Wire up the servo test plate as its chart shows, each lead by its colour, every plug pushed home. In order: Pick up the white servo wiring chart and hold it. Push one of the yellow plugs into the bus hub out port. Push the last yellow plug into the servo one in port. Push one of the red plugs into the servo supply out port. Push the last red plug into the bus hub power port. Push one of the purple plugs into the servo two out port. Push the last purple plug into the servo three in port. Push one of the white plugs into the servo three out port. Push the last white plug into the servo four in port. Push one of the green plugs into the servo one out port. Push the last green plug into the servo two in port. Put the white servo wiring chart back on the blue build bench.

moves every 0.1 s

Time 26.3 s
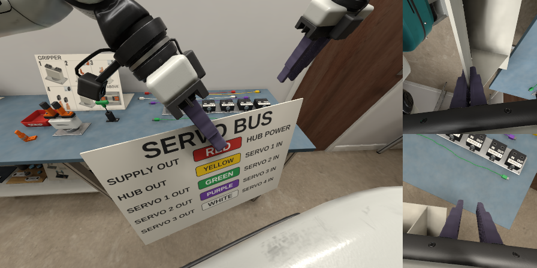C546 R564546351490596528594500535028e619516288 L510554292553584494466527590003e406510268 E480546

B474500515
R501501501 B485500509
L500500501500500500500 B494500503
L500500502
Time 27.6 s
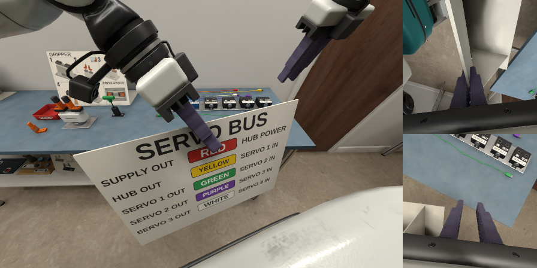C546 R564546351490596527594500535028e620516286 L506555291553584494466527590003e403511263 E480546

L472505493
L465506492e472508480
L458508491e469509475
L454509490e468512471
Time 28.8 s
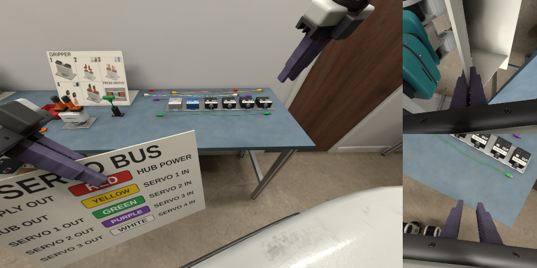C546 R564546351490596527594500535028e620516286 L448567279553585495467526591003e370529222 E480546

L452509490e492507465
L452508490e495504469
L452508490
L452509490
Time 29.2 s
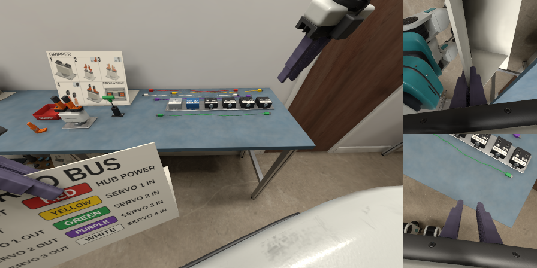C546 R564546351490596527594500535028e620516286 L426571274553585495467526591003e368532208 E480546

L452510490
L452509490501500501500
L452509490
L452509489
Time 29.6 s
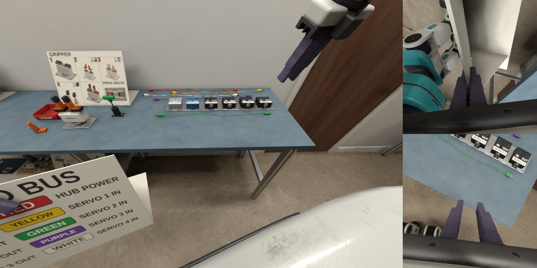C546 R564546351490596527594500535028e620516286 L405575269553585496467525591003e367535199 E480546

L454511487
L456514486500499501500
L459517484
L461519481500499501500
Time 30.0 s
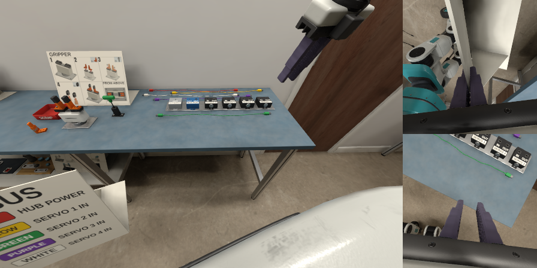C546 R564546351490596527594500535028e620516286 L387581264553585496467524591003e368537193 E480546

L464522478500498500500
L467525476
L469527474499498501500
L470528472499497501500
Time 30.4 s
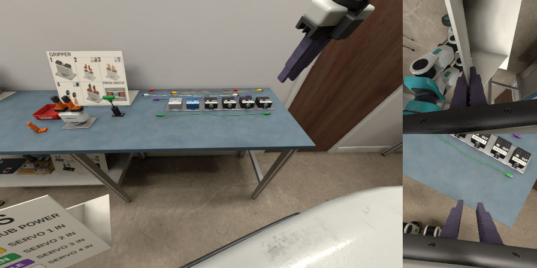C546 R564546351490596527594500535028e620516286 L370593252553585498464524590003e369538187 E480546

L471528472
L471528472500498501500
L471529472499498501500
L472528471499498501500
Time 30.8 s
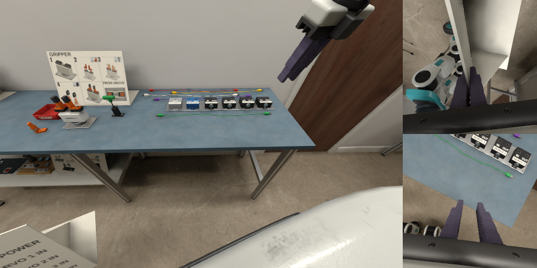C546 R564546351490596527594500535028e620516286 L357606240553585500461524589003e370539183 E480546

L476526470499498501500
L480525468
L486522465499499500500
L492519462
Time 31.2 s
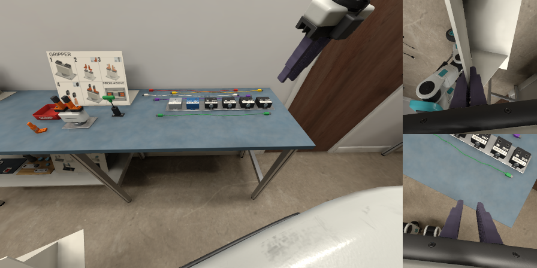C546 R564546351490596527594500535028e620516286 L348617225553585501459524588003e370539181 E480546

L499517459
Re500499500 L504514457e508496477
L508512454499501500500
L511510454499501500500
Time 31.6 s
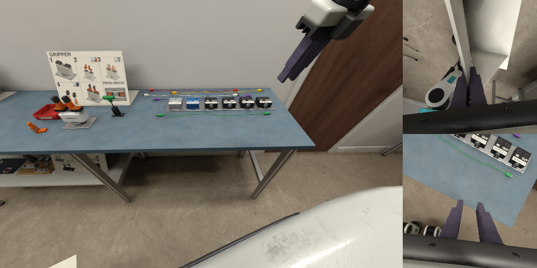C546 R564546351490596527594500535028e620516286 L349625206552585501459524588003e374538172 E480546

L513510451498501499500
L514510452
L513510453499501500500
L512509454
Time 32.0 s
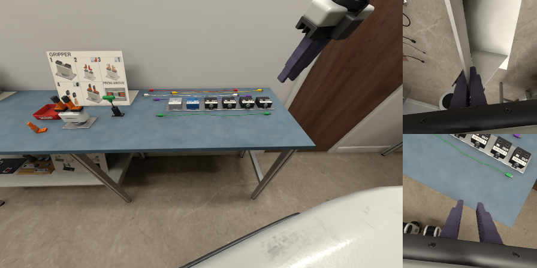C546 R564546351490596527594500535028e620516286 L355630185553585499461526588003e379534161 E480546

L512508458499501499500
L510507463498501499500
L508506470
L506505477
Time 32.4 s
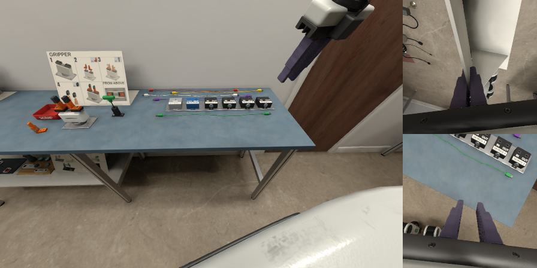C546 R564546351490596527594500535028e620516286 L360633168553585497462527588003e383532156 E480546

L505503484500501500500
L502501490
L501500495
hold
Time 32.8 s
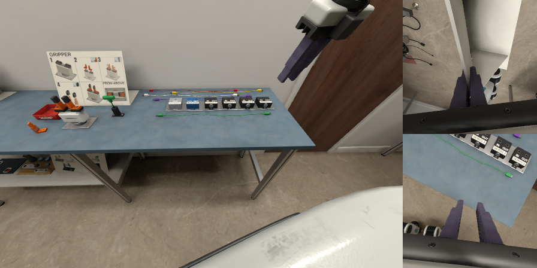C546 R564546351490596527594500535028e620516286 L361634163553585497463527589003e384532155 E480546

hold
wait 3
L500500501
hold
hold
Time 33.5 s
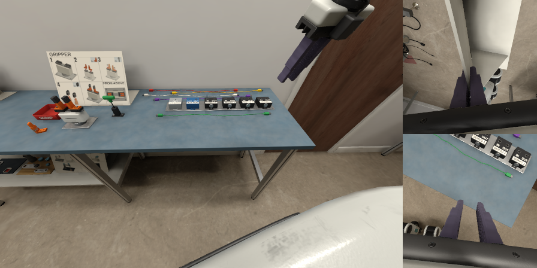C546 R564546351490596527594500535028e620516286 L361635163553585497463527589003e384532155 E480546

hold
B502500503
B508500512
B515500526
R499501502 L500499500 B522501539
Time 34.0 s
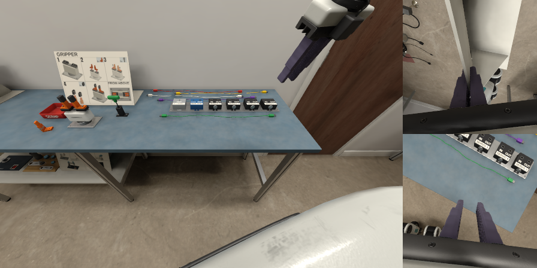C546 R564546351490596528594500535028e620516286 L361635163553585497463527589003e384532155 E480546

B529501550
R498500501 B534502559
L500500500 B538502566
L499500499 B541503571
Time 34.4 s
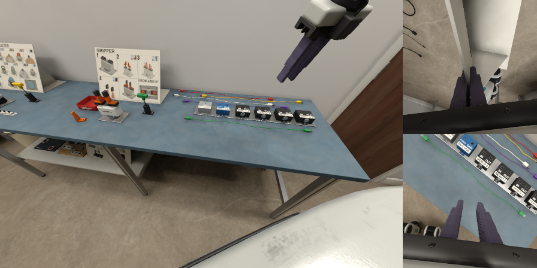C546 R564546351490596527594500535028e616515292 L361634163553585497463527589003e385532154 E480546

B542503573
L500499500 B541503572
B540503569
B537502564
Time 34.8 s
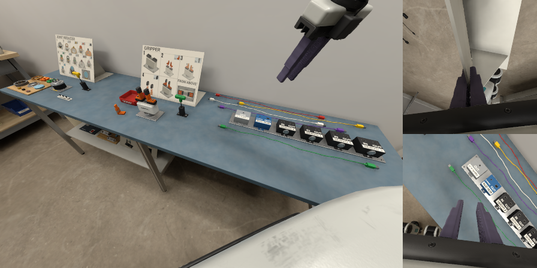C546 R564546351490596527594500535028e619515287 L361635163553585497463527589003e384532155 E480546

B532501556
B526501546
L500499500 B519501534
R501500499 B512501521
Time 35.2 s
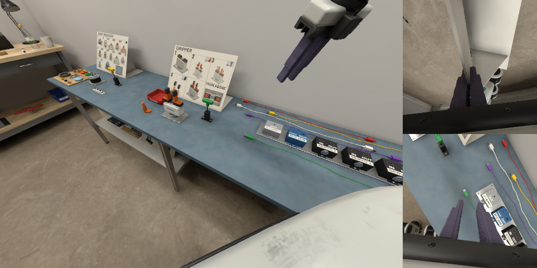C546 R564546351490596527594500535028e620515286 L361635163553585497463527589003e384532155 E480546

hold
R502499499 L500499501 B503500495
R502499498 B508499484
B515499473
